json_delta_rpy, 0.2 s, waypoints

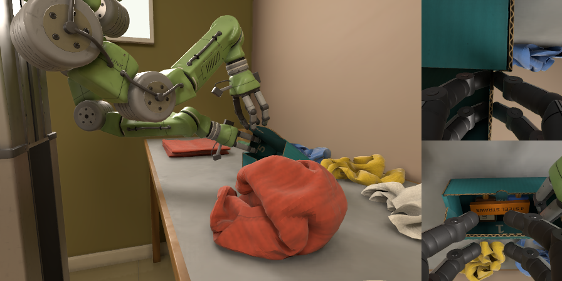R 484 -19 180, 35 -1 -94, 0 100 -1, 24, tips 18 -20 146, 18 20 146, -18 20 146, -18 -20 147. L 546 97 92, 94 1 -34, -1 100 -1, 0, tips 18 6 146, 18 -7 146, -18 -7 146, -18 5 146. Base. Camera 148 -660 241, 30 94 -16, 95 -30 0

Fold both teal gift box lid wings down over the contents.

{"right": {"position": {"x": 0.2, "y": 10.5, "z": -1.9}, "rotation": {"roll": 0.6, "pitch": 0.4, "yaw": 0.0}, "thumb": {"thumb_x": 0.0, "thumb_y": 0.1, "thumb_z": 0.0}, "index": {"index_x": 0.0, "index_y": -0.5, "index_z": 0.1}, "middle": {"middle_x": 0.0, "middle_y": 0.1, "middle_z": -0.1}, "ring": {"ring_x": 0.0, "ring_y": 0.1, "ring_z": 0.1}}, "left": {"position": {"x": 0.4, "y": 0.2, "z": -0.3}, "rotation": {"roll": -0.1, "pitch": -0.2, "yaw": 0.0}, "thumb": {"thumb_x": 0.1, "thumb_y": -24.9, "thumb_z": -16.0}, "index": {"index_x": 0.0, "index_y": 36.4, "index_z": -25.3}, "middle": {"middle_x": 0.0, "middle_y": 35.0, "middle_z": -24.5}, "ring": {"ring_x": 0.0, "ring_y": -34.0, "ring_z": -23.5}}, "base": {"forward": -0.1, "left": 0.1, "turn_left": 0.0}}
